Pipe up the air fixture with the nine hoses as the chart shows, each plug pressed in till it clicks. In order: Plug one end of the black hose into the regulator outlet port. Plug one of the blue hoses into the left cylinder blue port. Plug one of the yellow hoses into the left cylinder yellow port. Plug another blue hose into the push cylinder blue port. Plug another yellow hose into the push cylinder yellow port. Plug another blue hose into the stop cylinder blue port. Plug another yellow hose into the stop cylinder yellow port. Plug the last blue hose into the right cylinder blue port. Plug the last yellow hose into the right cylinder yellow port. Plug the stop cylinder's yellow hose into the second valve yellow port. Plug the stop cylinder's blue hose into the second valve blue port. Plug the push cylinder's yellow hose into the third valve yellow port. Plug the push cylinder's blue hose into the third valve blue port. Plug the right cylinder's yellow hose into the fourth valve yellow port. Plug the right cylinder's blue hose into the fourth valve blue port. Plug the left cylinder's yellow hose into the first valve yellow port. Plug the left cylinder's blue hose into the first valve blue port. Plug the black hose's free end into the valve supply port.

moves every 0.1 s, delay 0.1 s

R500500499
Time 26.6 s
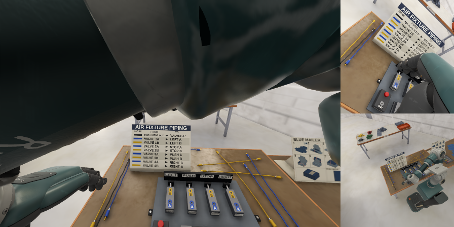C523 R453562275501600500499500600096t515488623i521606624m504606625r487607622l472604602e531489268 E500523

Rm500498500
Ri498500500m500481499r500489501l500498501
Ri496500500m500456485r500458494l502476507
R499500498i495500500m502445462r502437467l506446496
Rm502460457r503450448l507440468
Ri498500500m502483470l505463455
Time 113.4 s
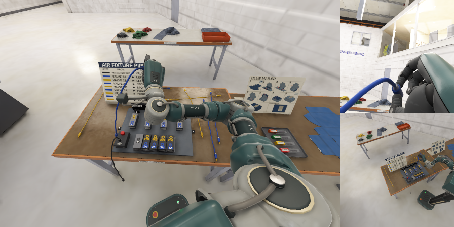C551 R472560358459533585527416546002t515534607i519559608m506543566r490540560l480537557e564586320 E477550

hold
hold
hold
hold
hold
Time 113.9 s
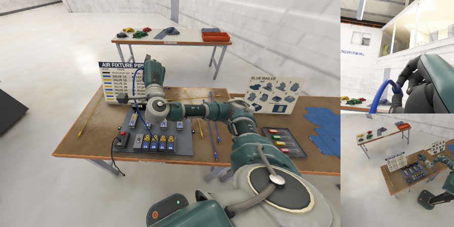C551 R472560358459533585527416546002t515534607i519559608m506543566r490540560l480537557e564586320 E477550

hold
hold
hold
hold
hold
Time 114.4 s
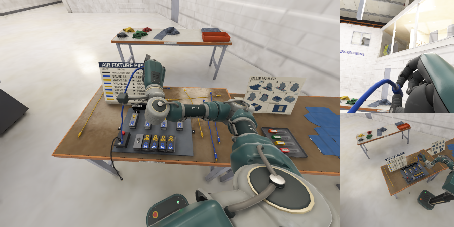C551 R472560358459533585527416546002t515534607i519559608m506543566r490540560l480537557e564586320 E477550

hold
hold
hold
hold
hold
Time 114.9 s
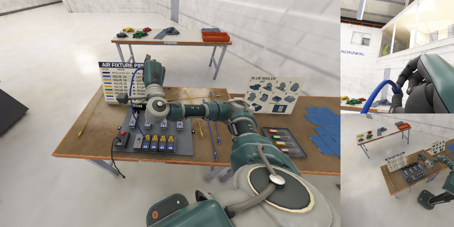C551 R472560358459533585527416546002t515534607i519559608m506543566r490540560l480537557e564586320 E477550

hold
hold
hold
hold
hold
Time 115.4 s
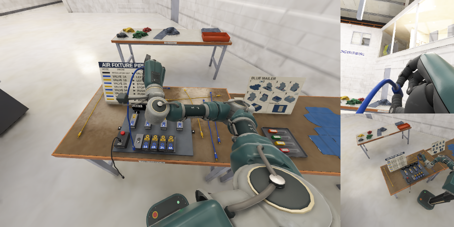C551 R472560358459533585527416546002t515534607i519559608m506543566r490540560l480537557e564586320 E477550

hold
hold
hold
hold
hold
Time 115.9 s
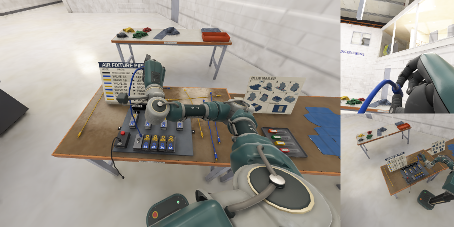C551 R472560358459533585527416546002t515534607i519559608m506543566r490540560l480537557e564586320 E477550

hold
hold
hold
hold
hold
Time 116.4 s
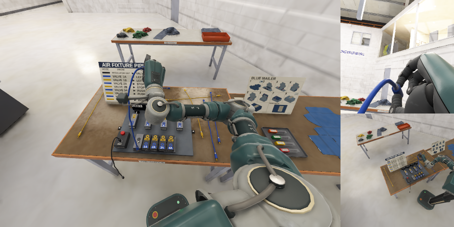C551 R472560358459533585527416546002t515534607i519559608m506543566r490540560l480537557e564586320 E477550

hold
hold
hold
hold
hold
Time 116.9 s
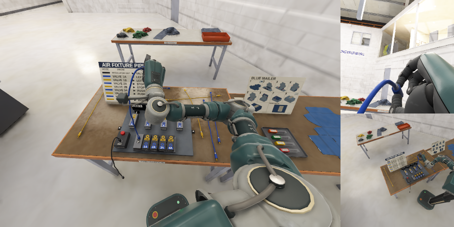C551 R472560358459533585527416546002t515534607i519559608m506543566r490540560l480537557e564586320 E477550

hold
hold
hold
hold
hold
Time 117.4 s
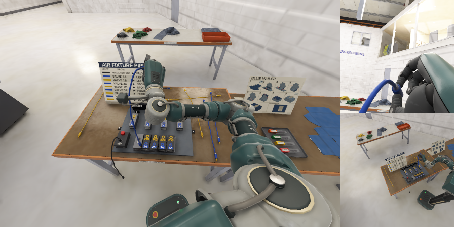C551 R472560358459533585527416546002t515534607i519559608m506543566r490540560l480537557e564586320 E477550

hold
hold
hold
R492503494500498500500
R485507488499495501500
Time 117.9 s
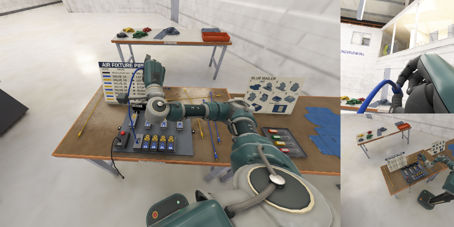C551 R472560358458533585527416546002t515534607i519559608m506543566r490540560l480537557e564586320 E477550

R477510484499492501500
R472512480499491501500e487509500
R468516477498489501500e485509500
R465517476498488501500e484511499
R464518475498488502500e483512498
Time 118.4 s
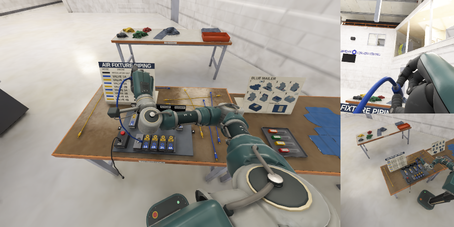C551 R457567348445535576520417553002t516534607i519559608m506543566r490540560l480537557e558591320 E477550

R464519475498488502500e483512497
R468525477497489502500e487514495
R473532480495490501500e491516493
R482539485494493501500e497517490
R491543490492497501500e502517488
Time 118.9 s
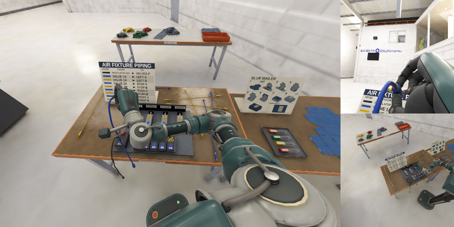C551 R440580337430537561512422561002t516534607i519559608m506543566r490540560l480537557e549598318 E477550

R497546493491499501500e504516487
R499548495491499500500e506515487
R500548497490500500500e507514487
R500546499488500500500e506511489
R501541504486499500500e507506493
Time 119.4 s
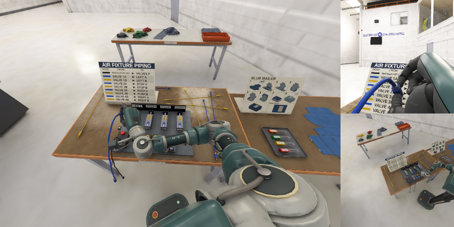C551 R439606334428546553512433574002t516534607i518559609m506543566r490540560l480537557e551608311 E477550

R502535509484499500500e509502496
R503528512483499500500e509497500
R503522513483498500500
R503520514483498500500
R504521515483498500500
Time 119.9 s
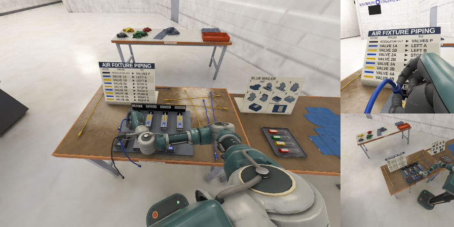C551 R440624340427559535509458590002t516534607i518559609m506543566r490540560l480537557e555608309 E477550

R504523518483499500500
R505527520483499500500e507490506
R504530521485498500500
R505530522488498500500
R504525520490498500500
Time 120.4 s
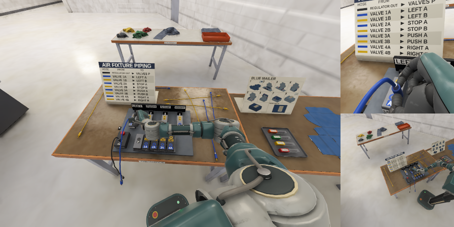C551 R442639350426566513506487599002t516534607i518559609m506543566r490540560l480537557e558604311 E477550

R504521516492499500500
R502516511494499500500
R501512508496499500500
R501508505
R501505502499500500500e499496504
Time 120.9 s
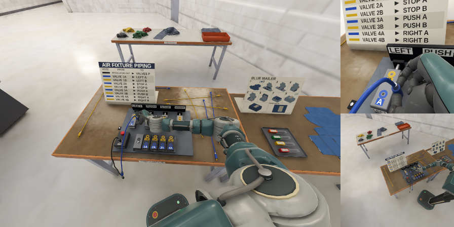C551 R443649357426567503504499600002t516534607i518559609m506543566r490540560l480537557e558603312 E477550

Re499496504
hold
R499499498499500499500
hold
R499499499500500500500
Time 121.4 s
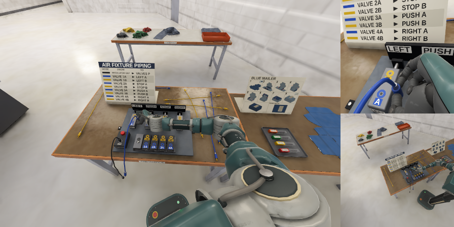C551 R444650358426568503504500600002t516534607i518559609m506543566r490540560l480537557e558602313 E477550

hold
R500500498
hold
hold
hold
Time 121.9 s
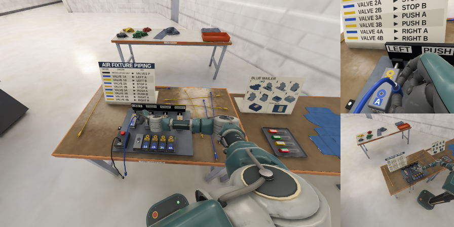C551 R444650357426568503504500600002t516534607i518559609m506543566r490540560l480537557e558602313 E477550

hold
R483504503499500501500
R467508508498500502500
R465510508497500502500
R476509505
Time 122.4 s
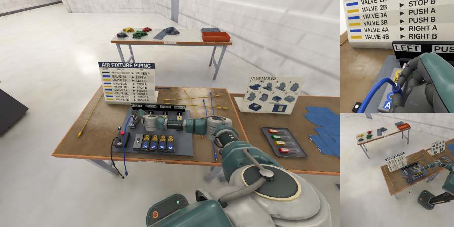C551 R434652360425566501504502600002t516534607i518559609m506543566r490540560l480537557e551604314 E477550

R489506502
hold
hold
hold
hold
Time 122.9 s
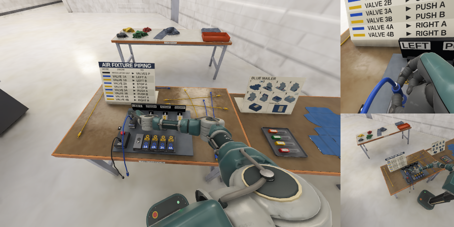C551 R430654361425566501504504600002t516534607i518559609m506543566r490540560l480537557e544606313 E477550

hold
hold
R499500498
R499503499
R499506499500500499500
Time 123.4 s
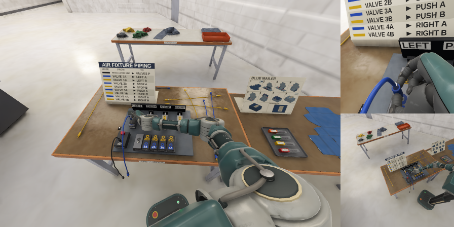C551 R430655361425566501504503600002t516534607i518559609m506543566r490540560l480537557e544606313 E477550

R499507499
R499506498
R500507498
R500507498
R500506498
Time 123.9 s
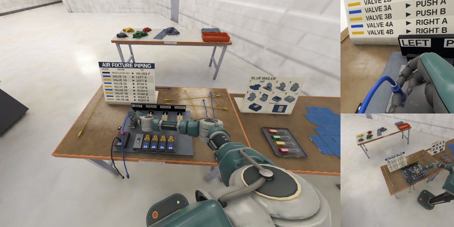C551 R430657361425566501504503600002t516534607i519559609m506543566r490540560l480537557e543607313 E477550

R500504498
hold
R500505498
R500506498
hold
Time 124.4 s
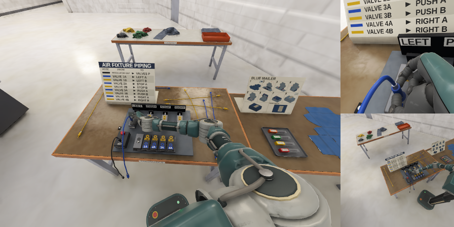C551 R430658361425566501504503600002t516534607i519559609m506543566r490540560l480537557e543607313 E477550

R500507498
R500507497499500499500
hold
hold
R500506497
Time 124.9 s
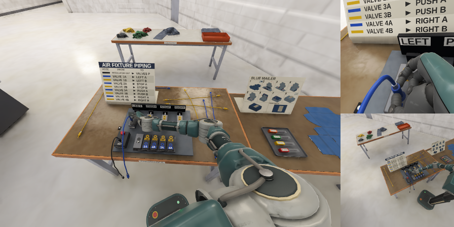C551 R430658362425566501504503600002t517534607i519559608m506543566r490540560l480537557e542607313 E477550

hold
hold
hold
R500507497
R500510497501500500500
R501513496
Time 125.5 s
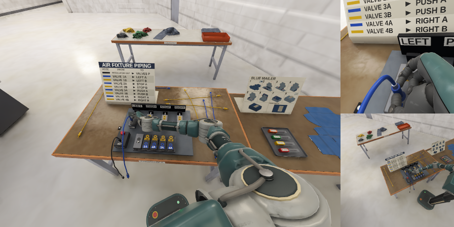C551 R430658362425566501504503600002t517534607i519559608m506543566r490540560l480537557e542607313 E477550

R501515496
R500516497
R500516496
R500514496500500499500
R500516496
